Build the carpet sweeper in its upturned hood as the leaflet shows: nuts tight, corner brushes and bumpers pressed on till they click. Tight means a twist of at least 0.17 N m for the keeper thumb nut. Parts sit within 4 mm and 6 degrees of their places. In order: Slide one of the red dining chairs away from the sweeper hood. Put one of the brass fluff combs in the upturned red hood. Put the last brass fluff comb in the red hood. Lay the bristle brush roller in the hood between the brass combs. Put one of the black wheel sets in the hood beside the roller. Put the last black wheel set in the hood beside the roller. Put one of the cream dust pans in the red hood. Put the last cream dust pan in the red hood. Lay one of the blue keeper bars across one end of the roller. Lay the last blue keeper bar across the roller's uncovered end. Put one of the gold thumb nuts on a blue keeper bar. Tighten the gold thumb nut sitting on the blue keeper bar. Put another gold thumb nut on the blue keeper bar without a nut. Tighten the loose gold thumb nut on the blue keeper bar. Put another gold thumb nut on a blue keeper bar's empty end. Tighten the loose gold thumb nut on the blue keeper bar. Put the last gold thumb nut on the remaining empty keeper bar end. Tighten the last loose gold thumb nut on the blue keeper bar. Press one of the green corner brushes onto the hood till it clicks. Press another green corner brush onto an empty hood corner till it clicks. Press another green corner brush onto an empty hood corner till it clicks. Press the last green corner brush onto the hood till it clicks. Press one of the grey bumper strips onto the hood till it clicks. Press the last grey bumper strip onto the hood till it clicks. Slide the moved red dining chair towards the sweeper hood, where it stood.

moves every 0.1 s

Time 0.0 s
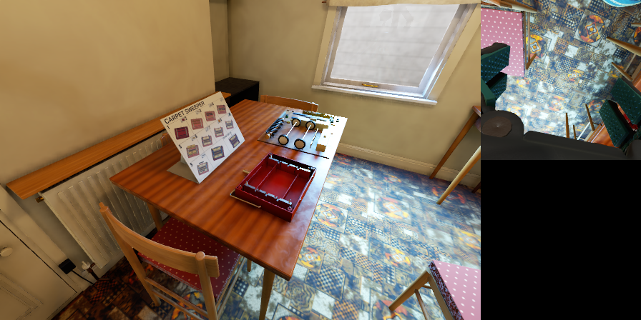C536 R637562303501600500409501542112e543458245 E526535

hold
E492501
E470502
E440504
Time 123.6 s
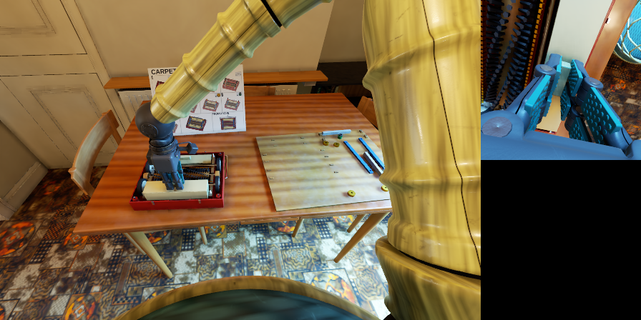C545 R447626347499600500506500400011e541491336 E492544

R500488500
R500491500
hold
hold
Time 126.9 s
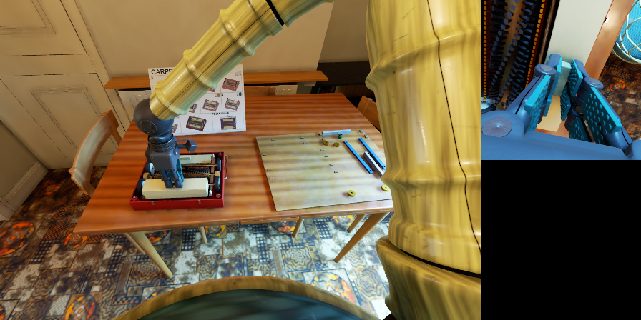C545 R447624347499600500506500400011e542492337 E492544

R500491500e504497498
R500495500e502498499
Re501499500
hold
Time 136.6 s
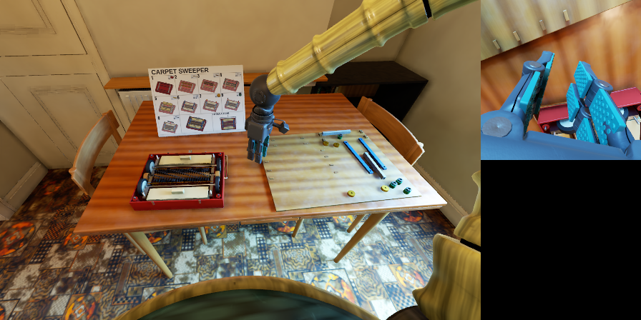C545 R516623378498600500449499414029e595490326 E492544

R549503522500510499503e528507491
R548502522500511499500e526506491
R547501521500511499500e525506491
R548502522500511499500e523507492
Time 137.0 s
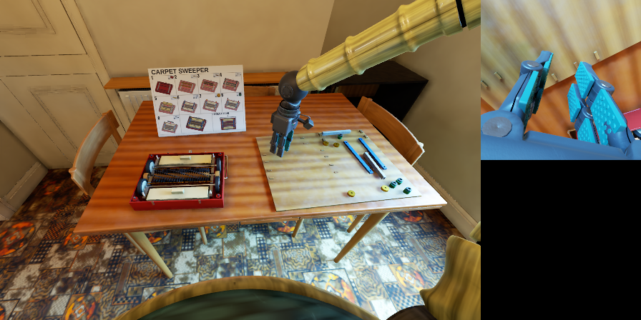C545 R537624388498600500436499423032e608493322 E492544

R548503522500511499500e522508492
R548502522500510499500e521508493
R548501521500510499503e520508493
R548502521501511499500e518509494
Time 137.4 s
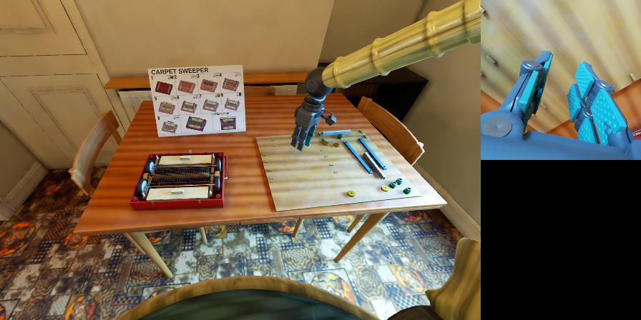C545 R558625398498600499424498435032e618498319 E492544

R548502522501511499500e517510495
R548502522500511499500e515510497
R548502522500511499500e513511498
R548501522500511499500e513512499
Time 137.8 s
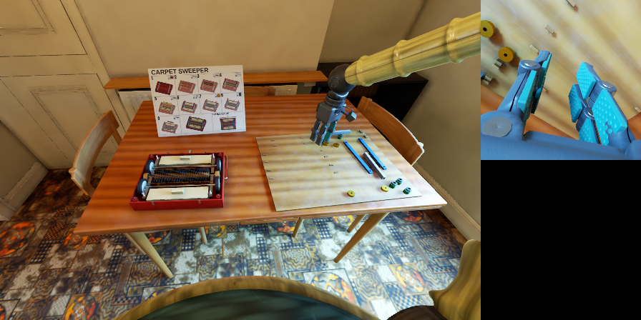C545 R580626408498600500414499448035e626503317 E492544

R548501522500510499500e512512500
R548502522500510499503e510512501
R548503521500511499500e509513502
R548502522501511499503e509513503
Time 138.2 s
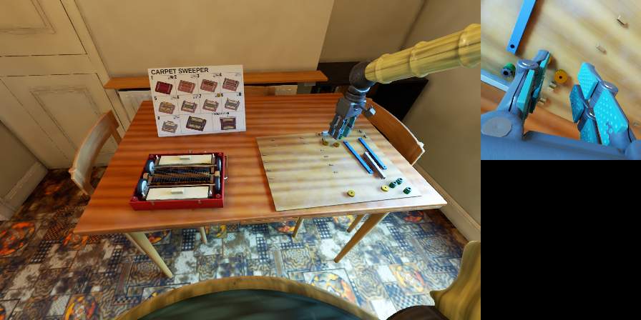C545 R601627417499600499407499463037e632509318 E492544

R548501521501511499500e507514505
R548502521500510499500e506516507
R548503521500509499500e506518508
R545505520500509499500e504517509
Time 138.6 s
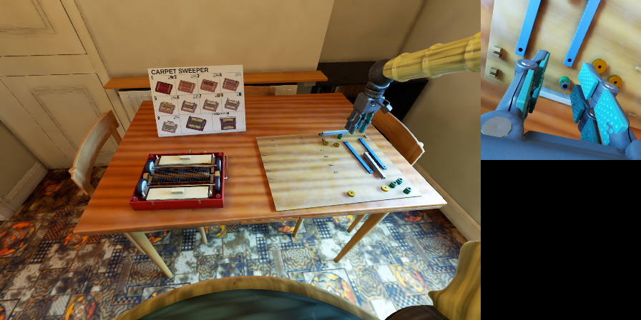C545 R623628427499600499402499478039e635517320 E492544

R539507517500509499500e502516510
R529509513501508499500
R515509507
R505507503501502499500
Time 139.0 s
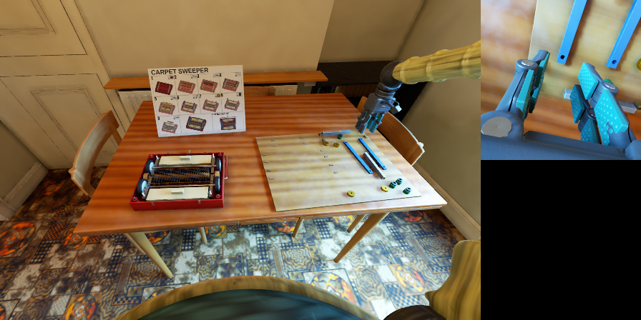C545 R636632433499600500401499488039e636523324 E492544

R500503501
hold
hold
hold
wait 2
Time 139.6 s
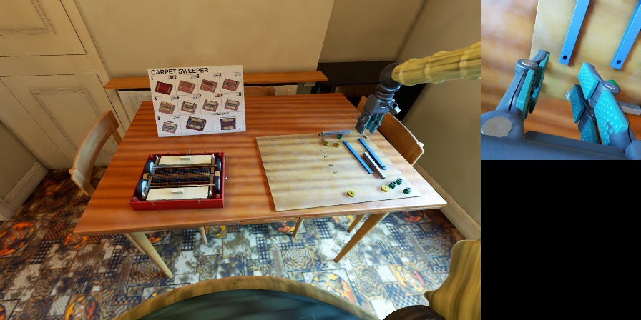C545 R636633434500600500401500489039e636524325 E492544

R498498499
hold
hold
hold
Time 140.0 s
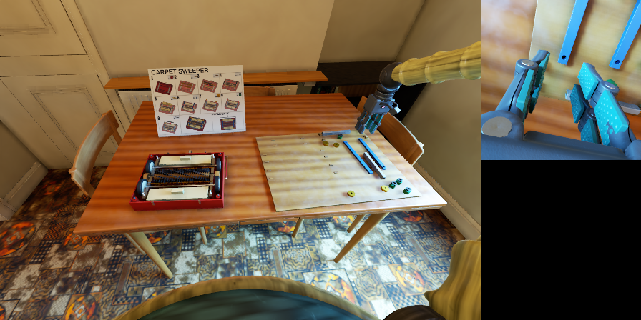C545 R636633433500600500401500489039e636523325 E492544

R499505500500500500496
R498510501499499500487
R498515501
R498517501
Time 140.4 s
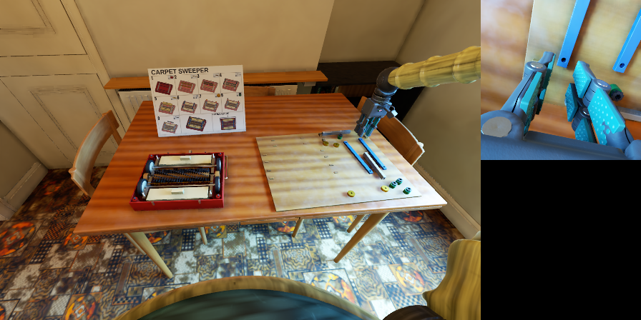C545 R635638434500600499401500488026e635525327 E492544

R499516501
R499513500
R499510500
R499508499
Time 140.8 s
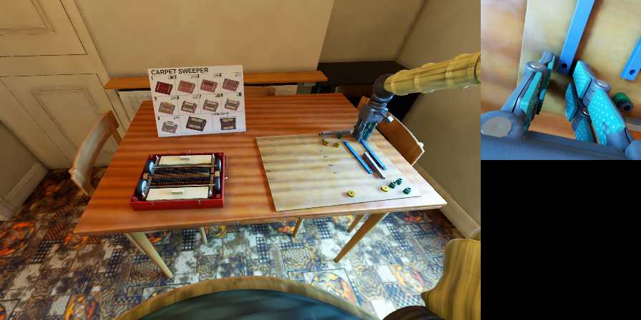C545 R635644434500600499401500488026e634528329 E492544

hold
hold
hold
R500500500500500500474
hold
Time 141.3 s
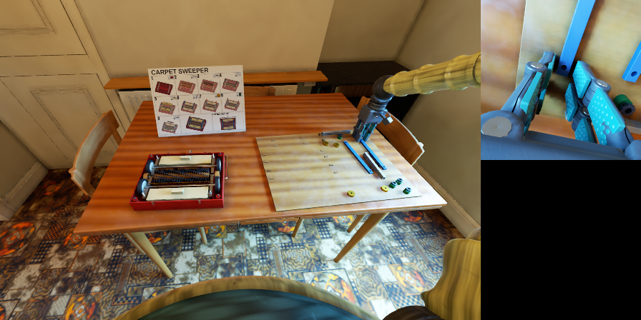C545 R635645434500600499401500488021e634529329 E492544

hold
R499499500
hold
hold
R499491500e502497495
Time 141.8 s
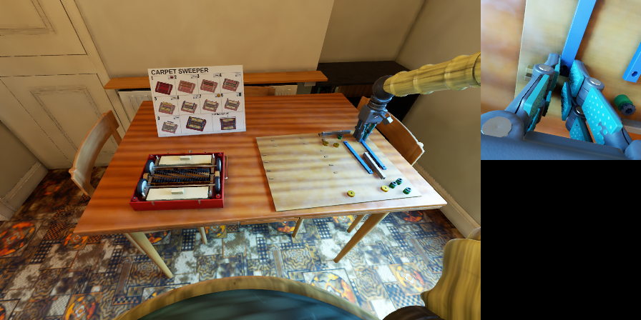C545 R635645434500600499401500488013e634529329 E492544

R496482499e502492493
R484474496e497483492
R470472493e492477492
R457477490e488475494
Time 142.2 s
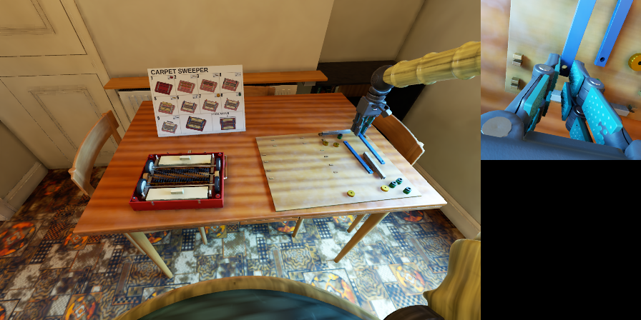C545 R626634432500600500401500488013e633522326 E492544

R448484488e485477498
R446491488499501500500e482479501
R446494488e481481502
R446495488e480482503
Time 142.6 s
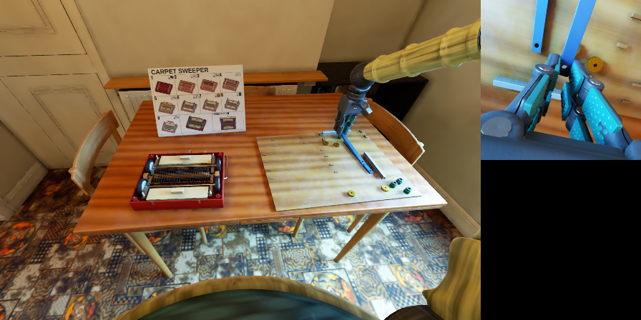C545 R603630426501600500401501490013e625512325 E492544

R446494488e479482504
R445493487e477483504
R445494487e476484504
R446494488e475485505
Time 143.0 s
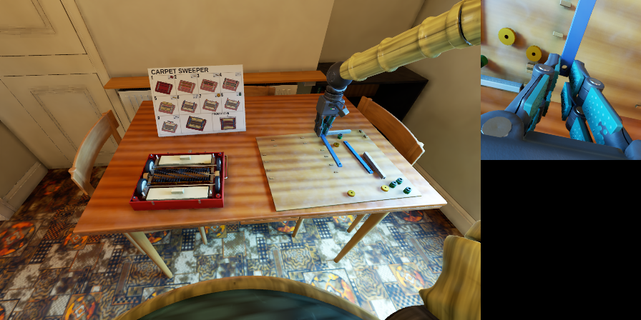C545 R579628420501600500401501490013e615504327 E492544

R447494488e473485506
R446494487500501501500e472486505
R446494487e472487505
R447494488e471488506
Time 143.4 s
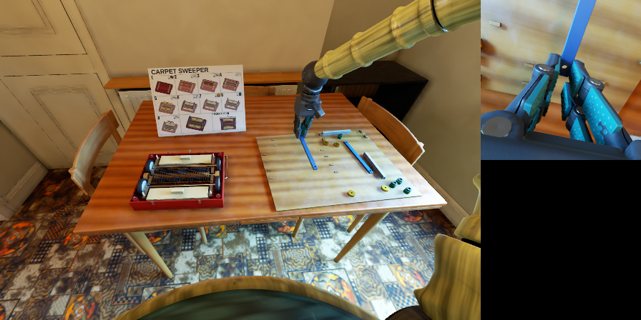C545 R556626415500600500400500491013e602497329 E492544

R446494488499500500500e469489506
R446494488e468490506
R446494487e468491505
R446494487e468491504
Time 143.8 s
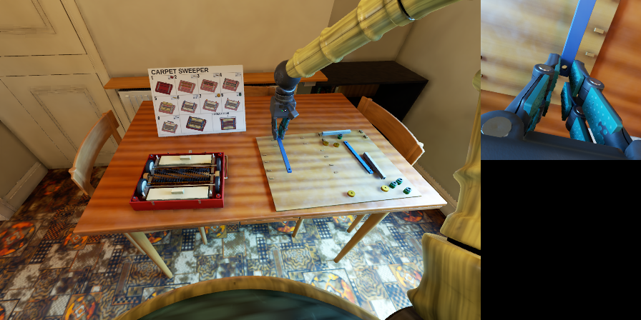C545 R532624409501600500400501491013e587492331 E492544

R446494488499501501500
R447494488
R447494487
R447494487e467495502
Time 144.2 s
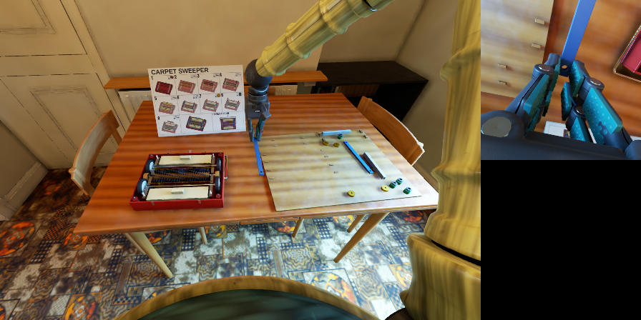C545 R509621403501600499400501492013e571488332 E492544

R447494487e468497502
R447495488e466498502
R447496488500501501500e465499501
R448499488e465501502
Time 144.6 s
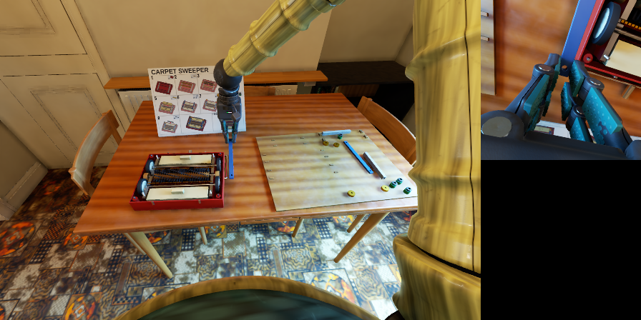C545 R485620398500600499400500493013e555487333 E492544

R452503489e466503503
R463511491e472507506
R476518494
R489518497
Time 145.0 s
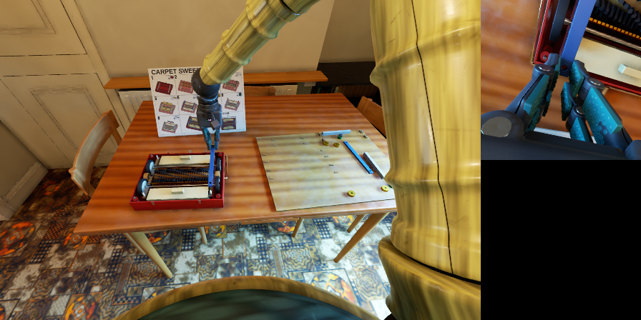C545 R471626394500600499400500493013e542489335 E492544

R497513499
R500506500
hold
R500500500
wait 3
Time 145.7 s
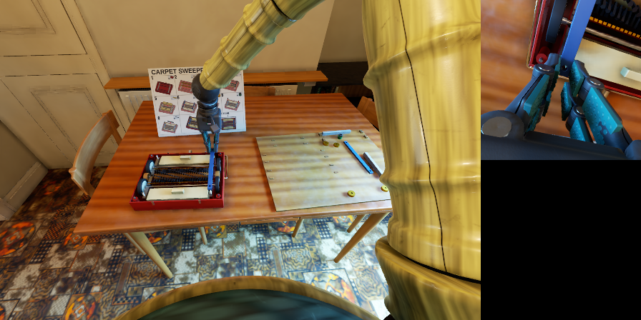C545 R471628394500600500400500493013e540491336 E492544

hold
R501500500
hold
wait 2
R500499498499501499500
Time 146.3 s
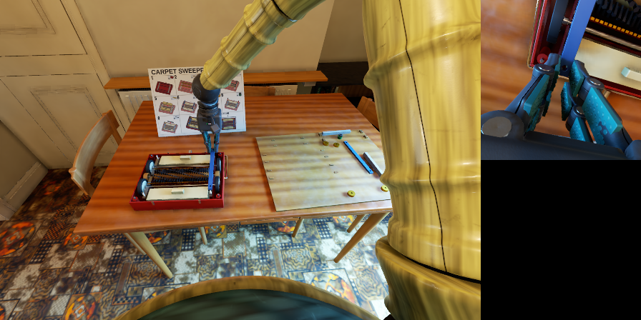C545 R471628394500600500400500493013e540491336 E492544

R501499497
R501500497500501500500
R500502499499501500500
R500504500498500500500
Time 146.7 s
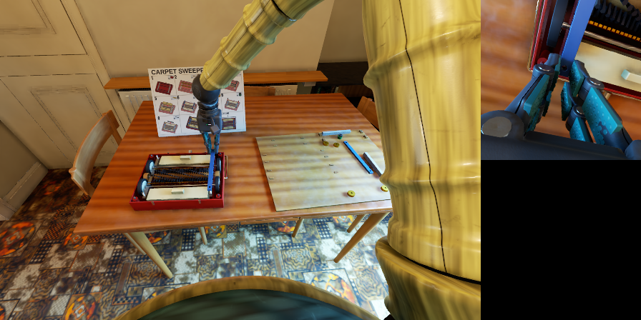C545 R471629393501600499400501494013e540491336 E492544

R500506501498499500500
R500506500498499500500
R500505499
R500505499
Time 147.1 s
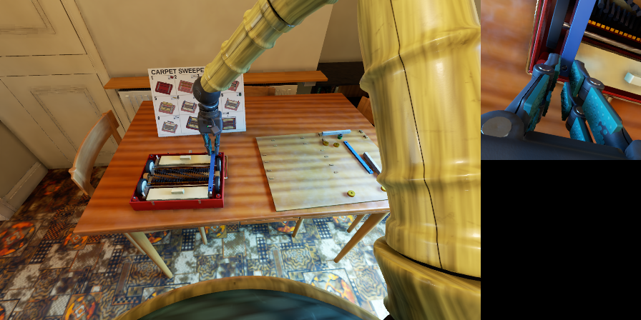C545 R471631393501600496400500493013e540493338 E492544

R500504499501500500500
R500503499
R500501499500501500500
R500501499500502500500
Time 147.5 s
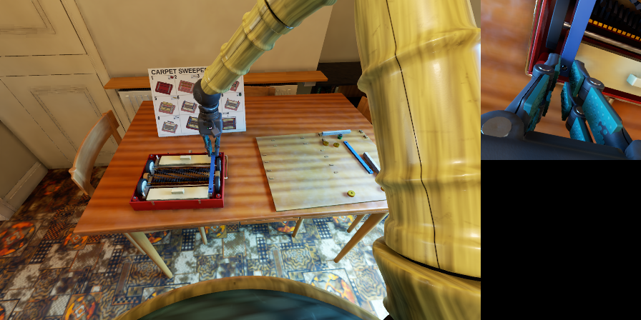C545 R471633393501600497400500494013e539494338 E492544

R500501499500503500500
hold
R500502499
R500503499501500500500
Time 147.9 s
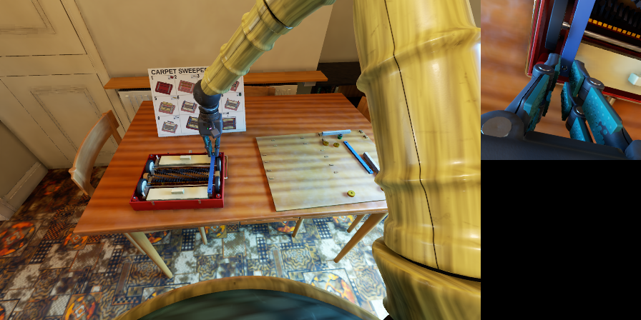C545 R471633393500600497400500496013e539494338 E492544

R500503499502499500500
R499503499502499500500
R499504499502499500500
R500503499
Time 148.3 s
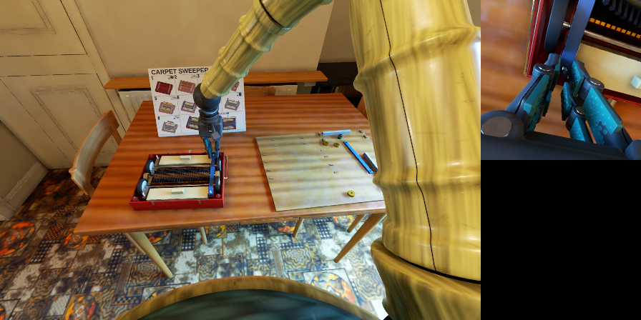C545 R471635393500600501400500494013e537493337 E492544

hold
R500500499
hold
hold
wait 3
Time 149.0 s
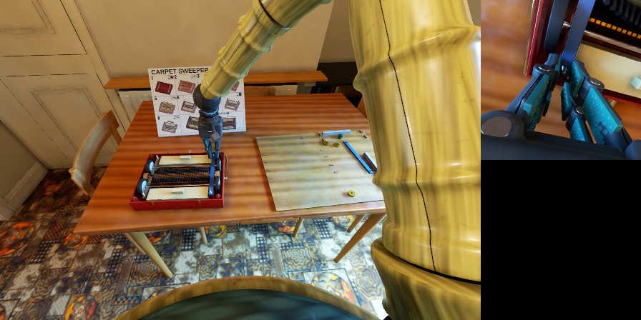C545 R471635393500600501400500494013e537493337 E492544

R500500499500500500510
R500500499500500500507
hold
hold
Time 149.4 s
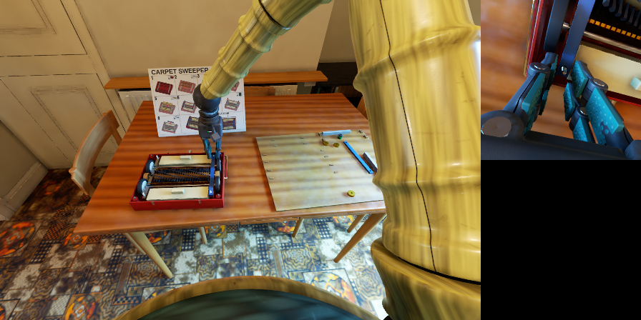C545 R471635393500600501400500494020e537493337 E492544

R500496500
R500488500
R507480502502499500500
R519475504504499500500
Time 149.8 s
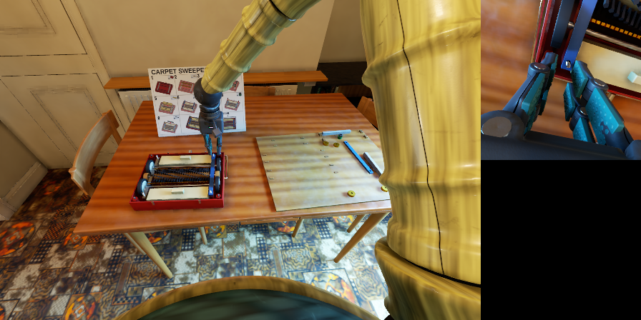C545 R474629394500600503400501494021e539490334 E492544

R532478507504499501503
R545487509504499501500e535487490
R552495511504499500500e536491492
R553499511504499500500e534493493
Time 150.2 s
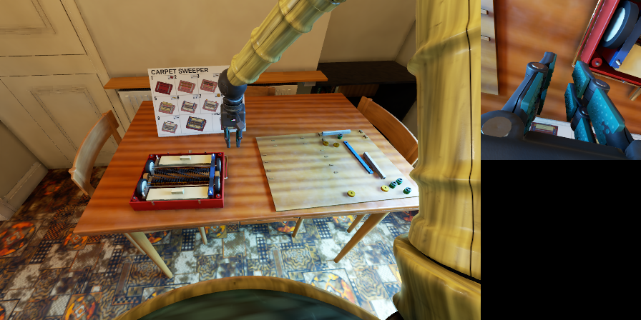C545 R494624398499600510400500492024e552484329 E492544

R552501511505499500503e533495493
R552501511505498500500
R553501511504499500500
R553501511504499500500
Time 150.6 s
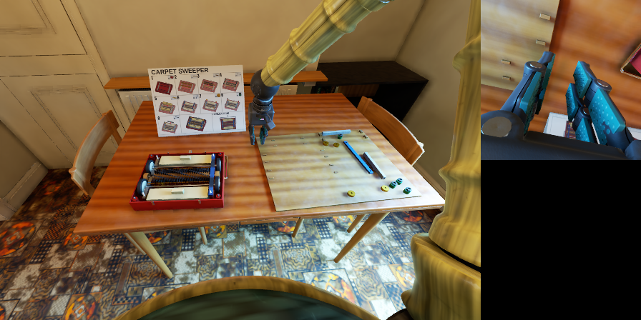C545 R517624403497599516401499490027e568482327 E492544

R552501511505499500503
R552501510505499500500e533501491
R553501511505499500500e536503492
R554501511504499500500e535504491
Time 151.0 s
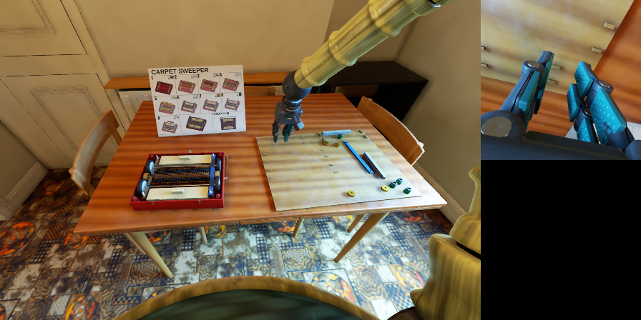C545 R541625409496597523401499488030e584483323 E492544

R553500511504499500503e534504490
R552500510505499499500e534506490
R552501511505499499500
R552501511505499500500
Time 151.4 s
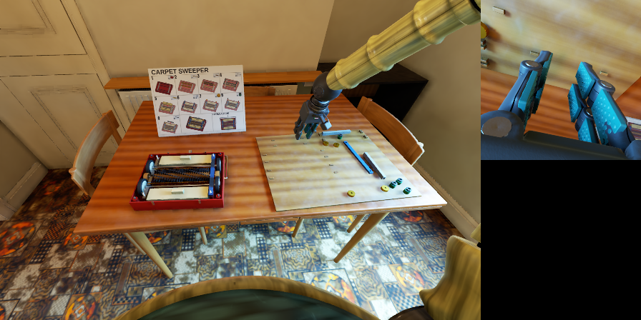C545 R564625414495596529401499486033e600486319 E492544

R553501511505499500503
R553501511505499500500e539514487
R552500511504499500500e540517486
R553500511504499500500e539517485
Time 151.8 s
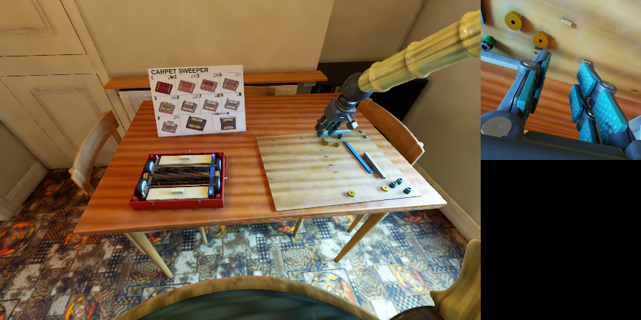C545 R587625419493593535401499484036e618492313 E492544

R552501510505499500503e538519485
R552502511505499500500e537522485
R549504510504500500500e533523487
R542506508504500500500e528522489
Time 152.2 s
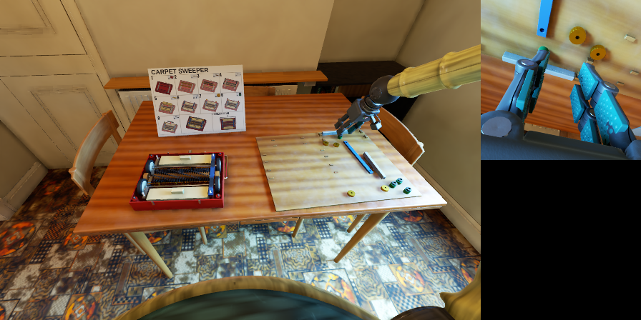C545 R610627424492591541402499482039e636503306 E492544

R530508506e519517494
R516509503502500499500e508510500
R505507501e501503503
R500503500e499500502
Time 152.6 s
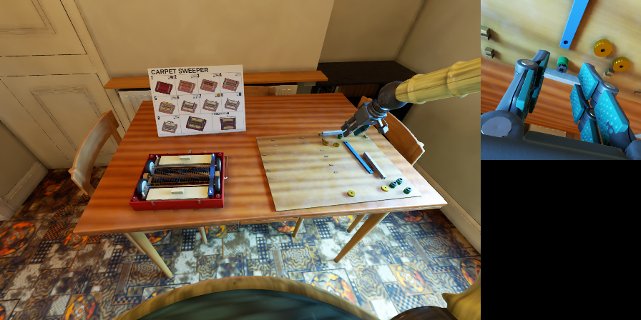C545 R616631425492590543402500482039e642508305 E492544

Re498499501
hold
hold
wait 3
R498499500
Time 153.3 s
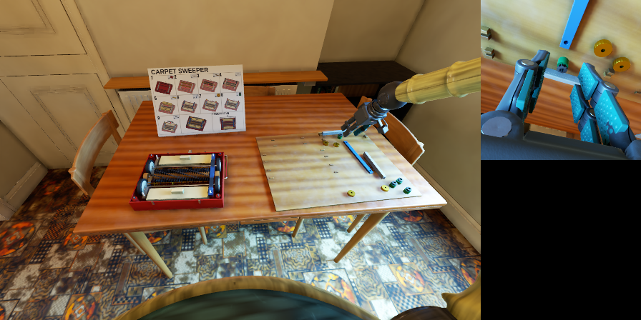C545 R616631425492590543402500482039e641508305 E492544

hold
hold
hold
R500504500500500500497
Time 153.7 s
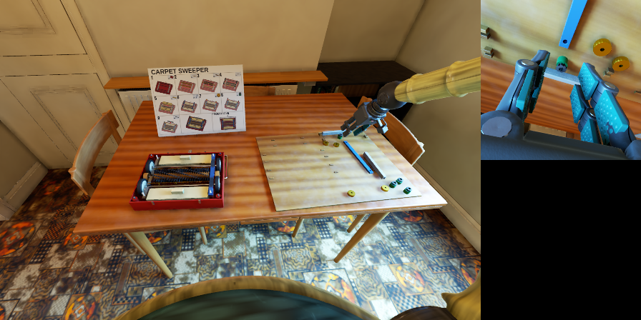C545 R616630425492590543402500482039e641508306 E492544

R501510500
R501516500500500500488
R501519500500499500490
R501518501
